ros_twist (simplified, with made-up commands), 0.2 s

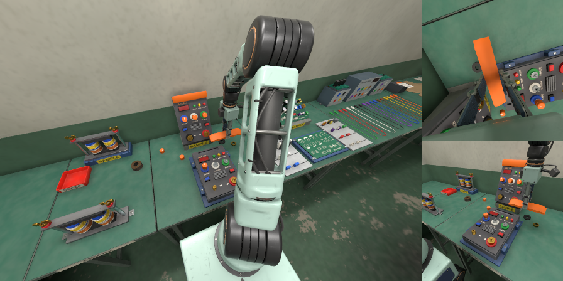R 500 -191 141, 0 0 -100, -100 5 0, 34. Base. Camera -5 105 681, 64 -26 -72, -37 -93 0

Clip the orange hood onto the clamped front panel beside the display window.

twist: {linear: {x: -0.071, y: 0.226, z: -0.017}, angular: {x: -0.01, y: 0.00, z: 0.02}}
gripper: {position: 0.019}
cmd_vel: {linear: {x: 0.000, y: 0.000}, angular: {z: 0.00}}
